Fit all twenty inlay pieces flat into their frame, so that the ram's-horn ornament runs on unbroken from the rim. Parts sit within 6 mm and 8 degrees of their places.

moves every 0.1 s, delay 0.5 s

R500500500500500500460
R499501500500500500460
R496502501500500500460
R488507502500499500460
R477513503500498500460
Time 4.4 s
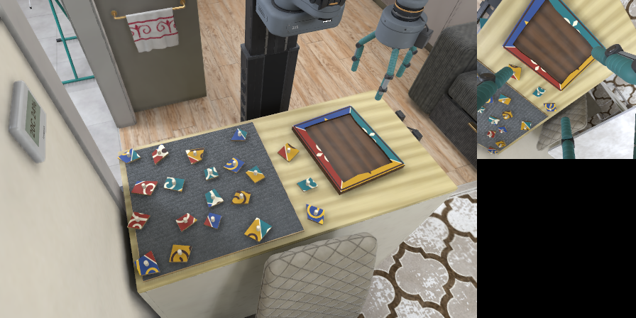C554 R594652429500600500595500531128e580569486

R465520504500497500460
R455526506500497500460
R449530507500497500460
R447532508500496500462
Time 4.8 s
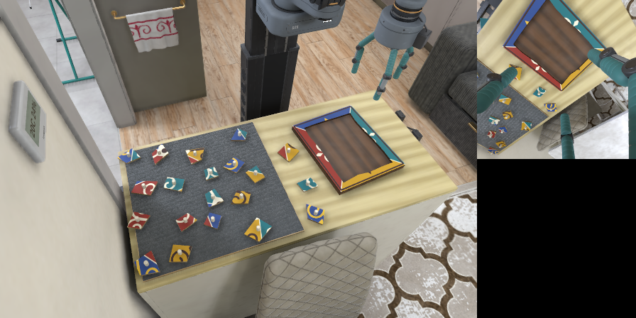C554 R592654430500600500595500531110e579569486

R446532508500496500500
R446532508500496500500
R446531507500496500500
R446532507500496501500
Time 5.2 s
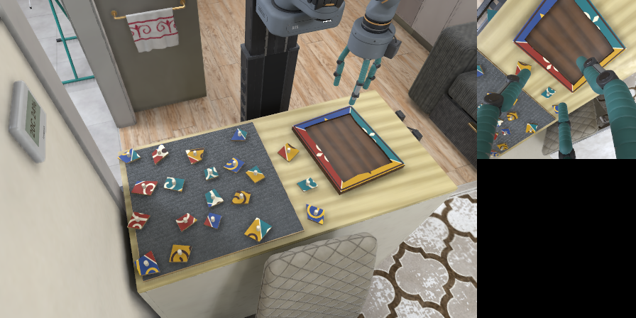C554 R574665432500600500593500536073e571568486

R446532508500496501500
R446532508500496501500
R447532508500496500500
R446534508500496500500
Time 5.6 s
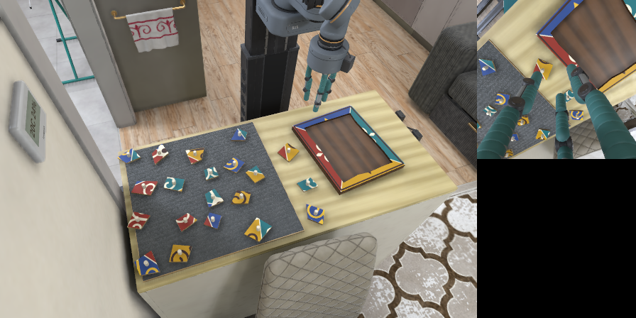C554 R551679435501600500591499542045e559569481

R447537508500496501500
R448538507499496501500
R454535506499497501500
R463529505500498501500
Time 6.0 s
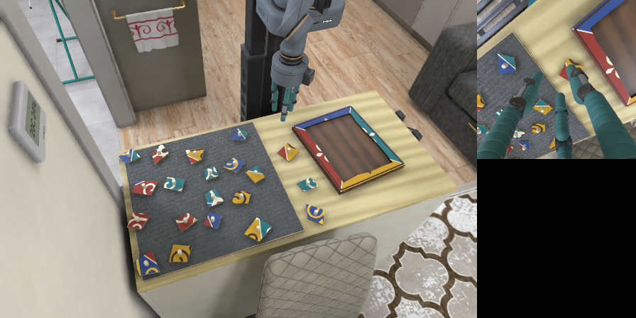C554 R528693439501600500588499547045e543574474

R475521504500498501500
R487511502
R495504500
hold
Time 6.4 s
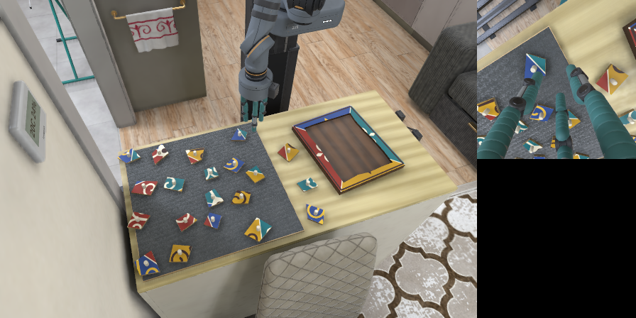C554 R506709442501600500585499552045e523584466

hold
R500500500500500500491
R500504500
R501508500500500500481
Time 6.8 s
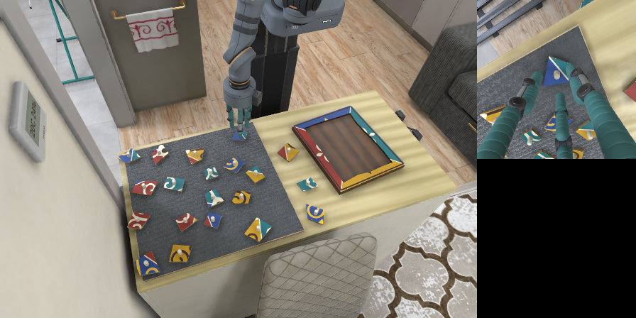C554 R499715443500600500584500554045e516589464

R501512500
R501514501500499500483
R500511501
R500507500
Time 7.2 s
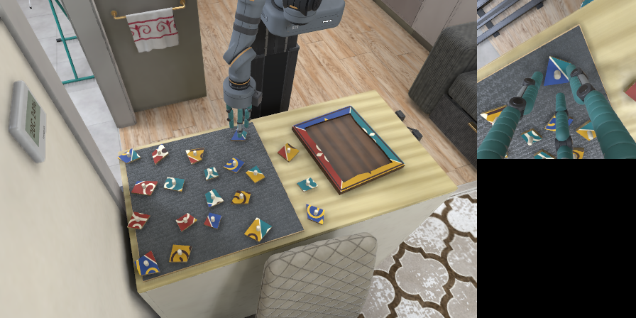C554 R499715443500600500584500554041e516589464

hold
R500501500
hold
R500500500500500500483
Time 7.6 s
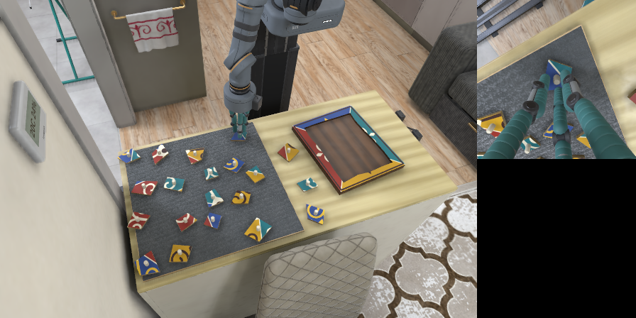C554 R499721443500600500584500555017e515593462

hold
hold
hold
hold
hold
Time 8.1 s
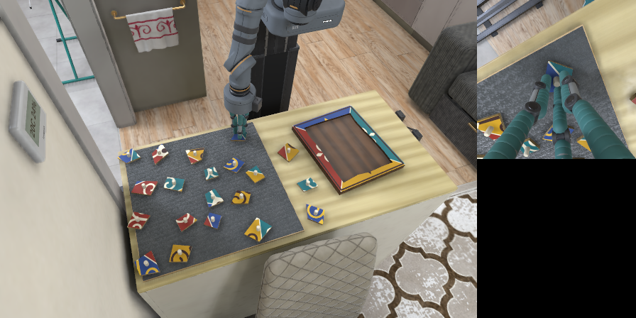C554 R499721443500600500584500555017e514594462

hold
hold
R500498500
R500494500
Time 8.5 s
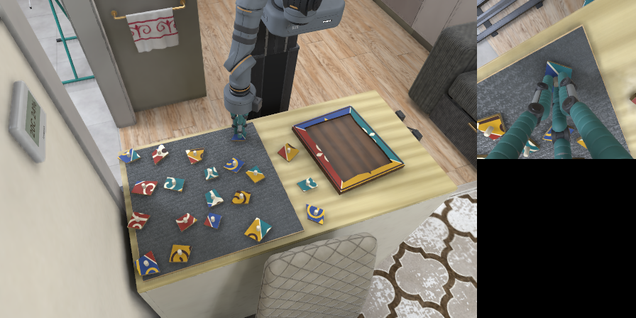C554 R499721443500600500584500555010e514594462

R501487501500501500500
R504481501
R514478503500503500500
R525478504500506500500
R541482507500510500500
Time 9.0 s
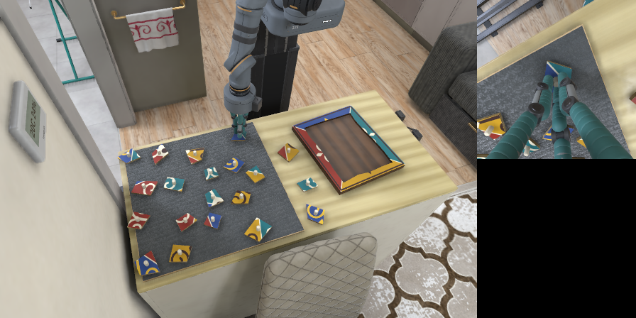C554 R499720443500600500584500555010e515593462

R553488510501512499500
R560494512501514500500
R563498512500515500500
R565500512500515500500
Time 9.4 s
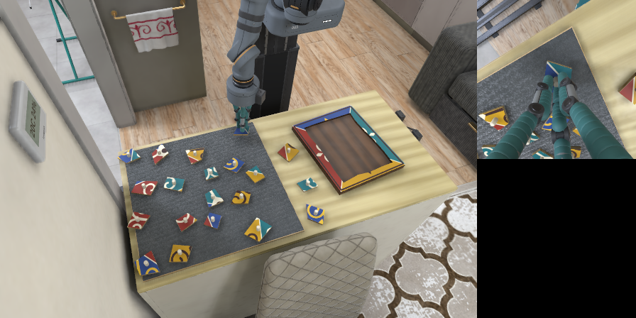C554 R505711444500600500587501550010e521585466

R564500512501515499500
R564500512500516499500e550498508
R564500512500516499500e551499511
R564500512500515500500
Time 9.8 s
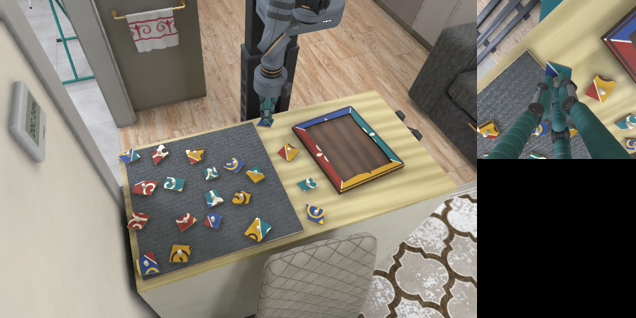C554 R530708449499600499595501532010e540579469

R565501512500515500500
R565504512500516499500
R562507512500515499500
R556511510500513499500
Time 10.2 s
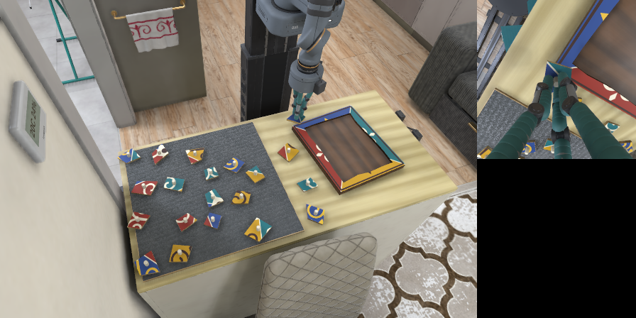C554 R557708454500600500600500509010e562578472

R547515508500511499500
R532515505500508499500
R518513503500505499500
R507509501
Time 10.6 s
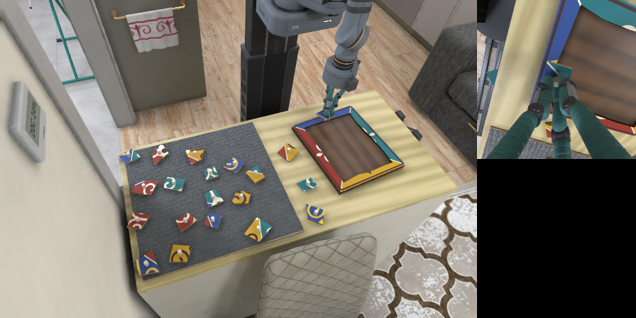C554 R584710459499600500599501487010e584580478

R501504500
hold
hold
hold
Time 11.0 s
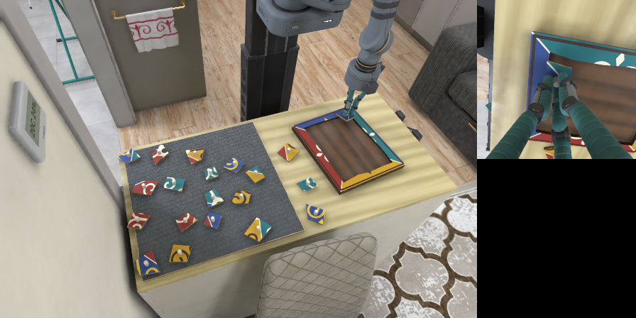C554 R599716462499600500597501475010e596585478

R500501500
R500503500
R500504500
R500505500
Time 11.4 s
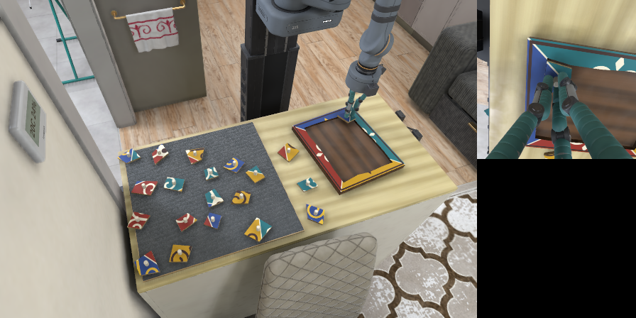C554 R600717462500600500597500475010e596586477

R500506500
R500506501
R501505501
hold
hold
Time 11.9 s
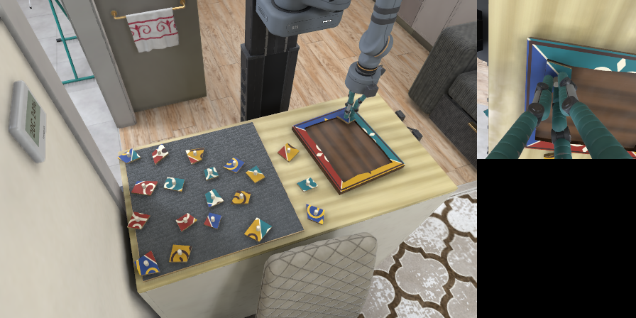C554 R600718462500600500597500475010e597587476

R500500500500500500510
R500500500500500500508
hold
hold
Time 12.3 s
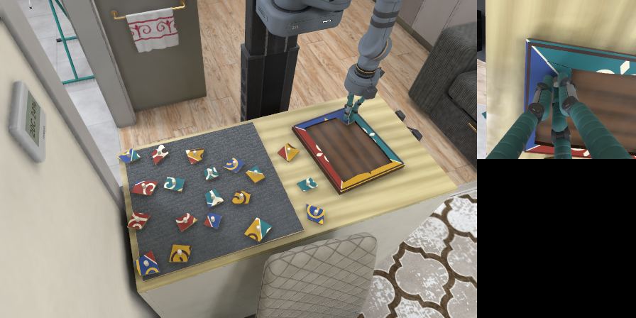C554 R600720462500600500597500475010e597589475

R500500500500500500506
R500498500
R500495500500500500512
R499489499
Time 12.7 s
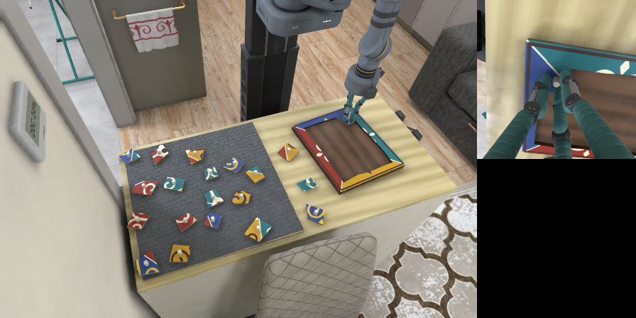C554 R600720462500600500597500475018e597589475

R496485497500499500515
R487482493500497500500
R477483486500494500500
R465487478500490500500
R456491471500487500500
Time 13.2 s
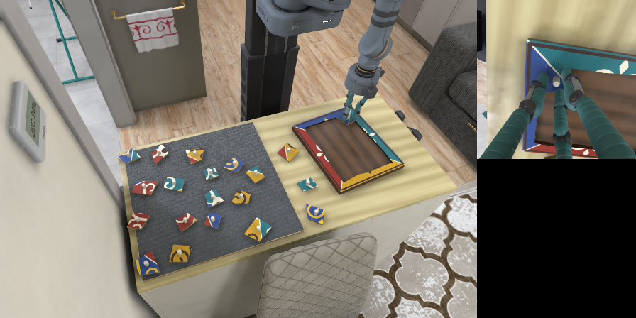C554 R600719462500600500597500475030e597587477

R449496467500486500500
R446500466500485500500
R446503466500485500500
R447505466500485501500
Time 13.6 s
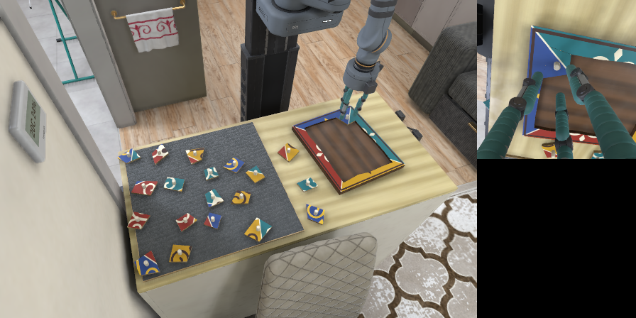C554 R593712458500600500598500481045e588582477

R447509467500485501500
R450511468499486500500
R458511473499488500500
R468510480499491500500
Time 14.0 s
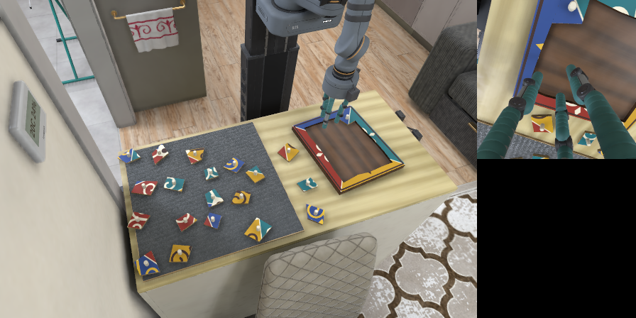C554 R568710442501600500600499505045e570583467

R482506488499495500500
R492503494499498501500
R498501498
hold
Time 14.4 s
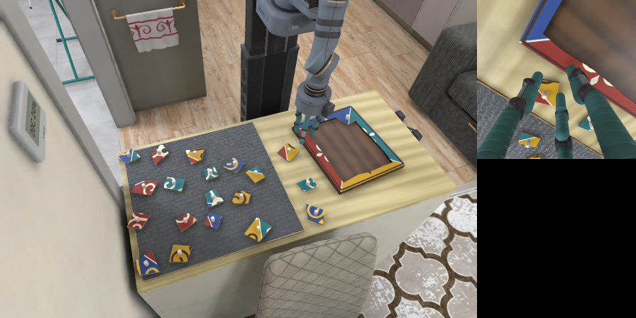C554 R547715429501600500597499526045e554590457

hold
hold
R500504500500500500492
R500508500500500500482
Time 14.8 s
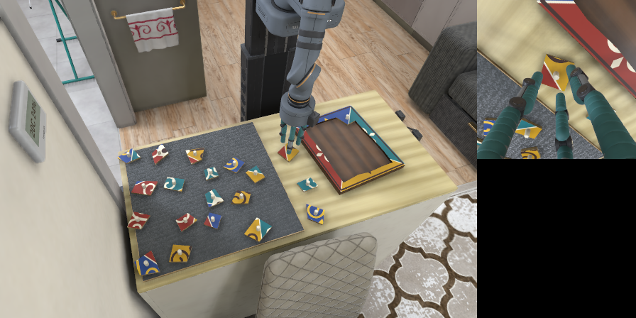C554 R542717425500600500595500530045e550592455

R500512500
R500515501500499500477
R500512500
R500508500
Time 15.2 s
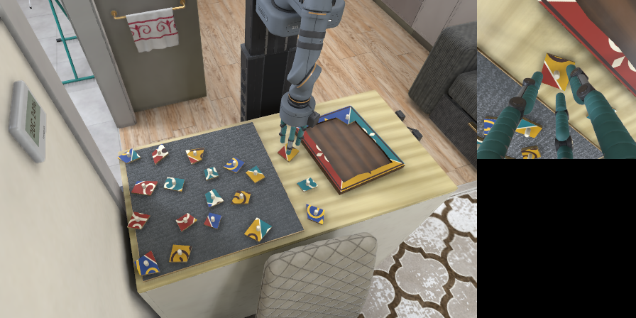C554 R542717425500600500595500530044e550593455

hold
hold
hold
R500500500500500500483
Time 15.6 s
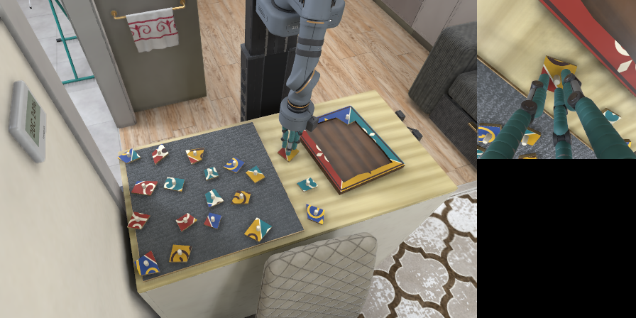C554 R542723425500600500595500531017e549597452

hold
hold
hold
hold
hold
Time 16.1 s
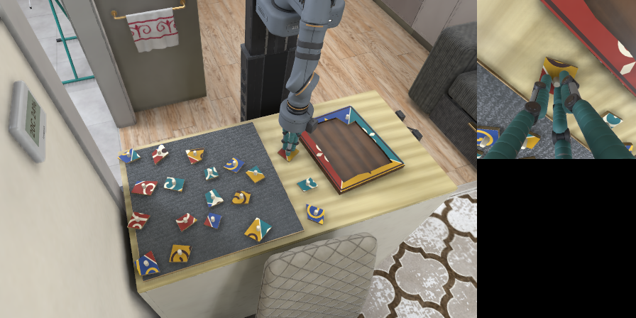C554 R542723425500600500595500531017e549597452

hold
hold
R500497501
R500492500
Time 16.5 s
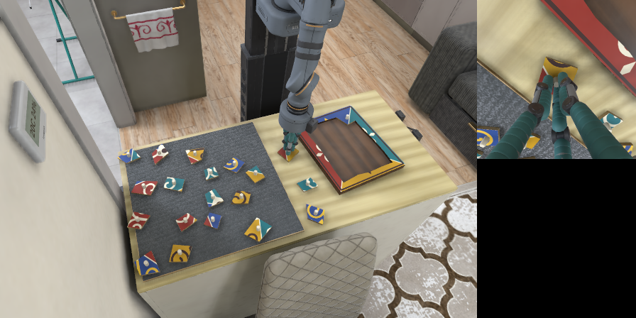C554 R542723425500600500595500531011e549597452

R501484500500501500500
R504477498
R514473493500503500500
R526474487501505500500
R541481479501507500500
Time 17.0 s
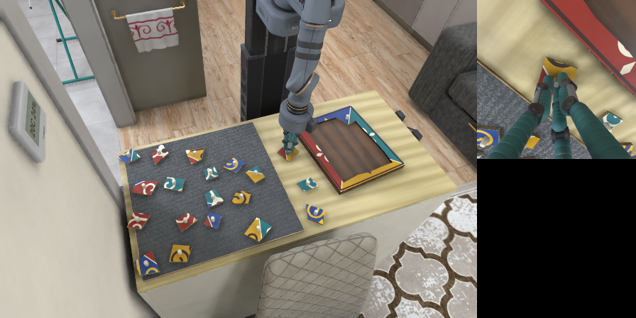C554 R542723425500600500595500531010e549596453

R552489472500510500500
R560498469500512499500
R562503468500512499500
R556510471499510499500
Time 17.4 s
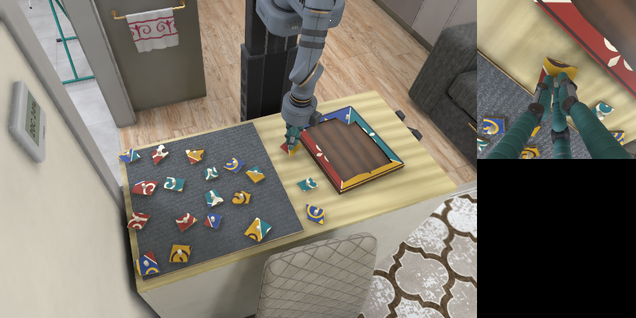C554 R546713423500600499596500528010e554590457

R546515475498509499500
R531517483499506499500
R517516490499503499500
R506511495
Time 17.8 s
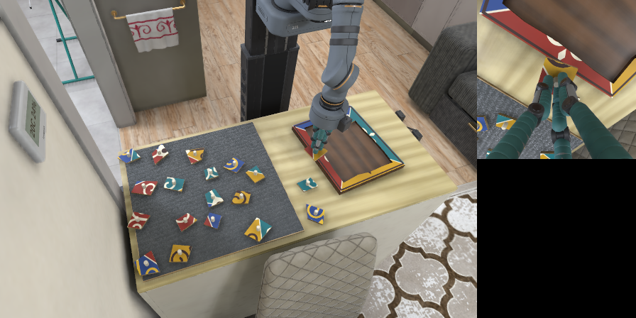C554 R569709412500600501599500513010e570596453

R501506498499501500500
hold
R500501500500500500500
hold
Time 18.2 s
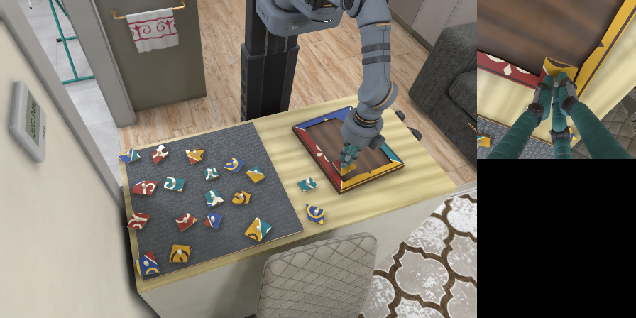C554 R586715403500600501600500502010e579607449

hold
hold
R499502500
R499503499500499500500
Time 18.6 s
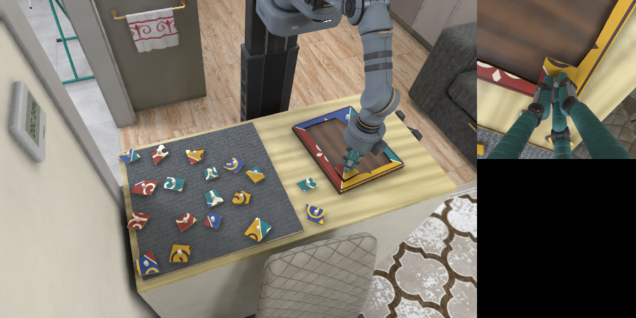C554 R587717402500600500600500500010e580608449

R499504499
R500505499
R500506500
R500506499
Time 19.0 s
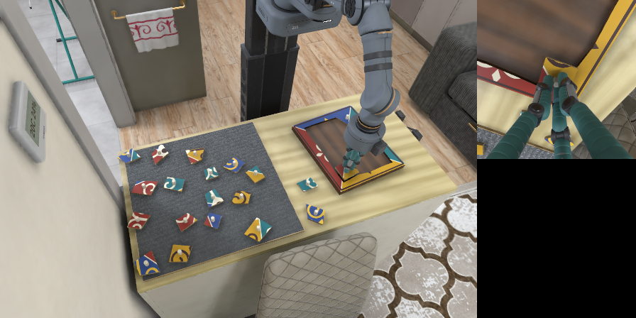C554 R587717402500600500600500500010e579608449

R500504499
hold
hold
R500501500499500500510
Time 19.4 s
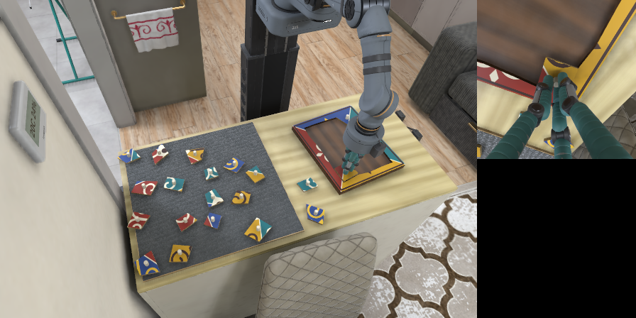C554 R587720402500600500600500501010e579610448

R500501500500500500508
hold
hold
R500499500500500500506
R500495500
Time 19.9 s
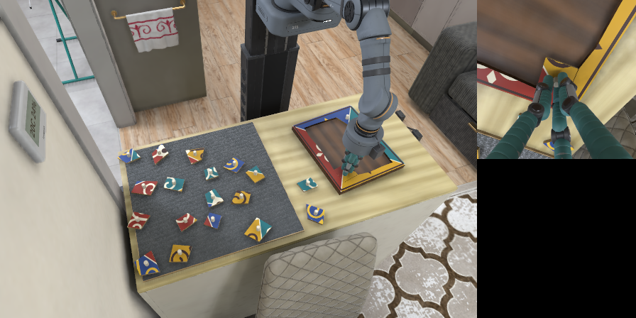C554 R587720402500600500600500501010e580610448

R500489500499500500511
R500481500
R500475500500500500515
R500479500
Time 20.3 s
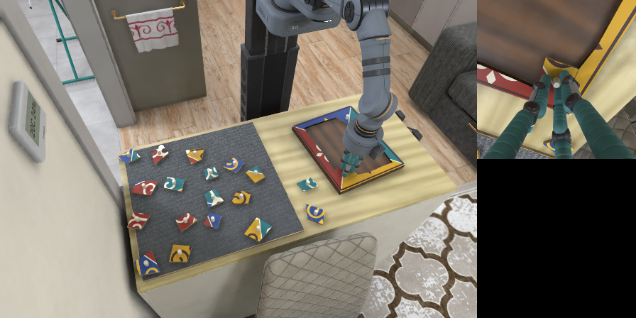C554 R587721401500600500600500501018e579611448

R499488501
R500495500
hold
hold
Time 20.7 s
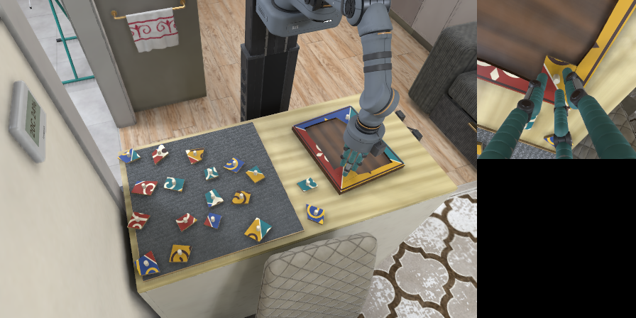C554 R587715401500600499600500501031e579605450

hold
B500496500
B500487500
B500474500
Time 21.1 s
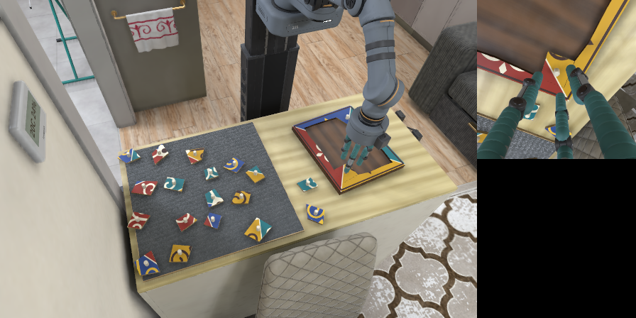C554 R587710401500600499600500501044e579603450

B500462500
B500452500
B500443500
B500438499
